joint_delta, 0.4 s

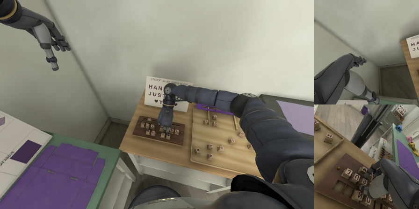R joints 62 33 -84 79 104 -89 -111, 442 -144 53, 0 0 -100, -90 44 0, 14, tips 16 27 124, 16 67 125, 7 45 63, -10 43 56, -22 42 51. L joints 100 46 -63 106 74 -101 53, 537 203 474, 0 0 -100, -100 0 0, 96, tips 15 12 123, 21 -106 124, 4 -106 125, -13 -107 122, -28 -104 102. Torso joints 818. Base. Camera 126 -16 665, 63 -13 -77, -21 -98 0

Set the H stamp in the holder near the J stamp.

R500611531591519491526504t499497500i499502500m500499510r500498507l501498505 L501499500500500499501500 B500500500
